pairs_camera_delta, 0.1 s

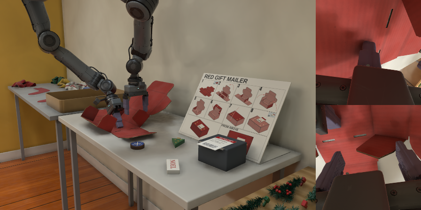R -102 25 1331, 2 98 22, 82 -14 55, 91. L -183 98 1350, 32 89 -32, 43 -44 -79, 0. Base. Camera 392, 0 -98 -21

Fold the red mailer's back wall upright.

R: position x=-20 y=+2 z=-20 rotation rx=-1.0 ry=-8.5 rz=-0.8 grip=-9 | L: position x=-2 y=+8 z=+0 rotation rx=+0.4 ry=-0.2 rz=+0.3 | base forward=+0 left=+0 turn_left=+0.0
